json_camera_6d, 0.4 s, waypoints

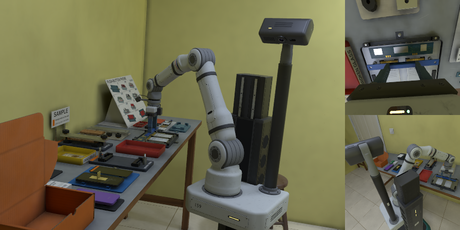R -104 71 1911, -7 98 19, 24 -17 96, 69. Base. Camera 502, 7 -98 -19
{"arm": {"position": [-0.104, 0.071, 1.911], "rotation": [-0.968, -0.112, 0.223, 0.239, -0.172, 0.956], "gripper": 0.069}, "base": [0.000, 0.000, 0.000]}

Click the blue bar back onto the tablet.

{"arm": {"position": [-0.105, 0.074, 1.911], "rotation": [-0.968, -0.114, 0.222, 0.240, -0.173, 0.955], "gripper": 0.059}, "base": [0.000, 0.000, 0.000]}
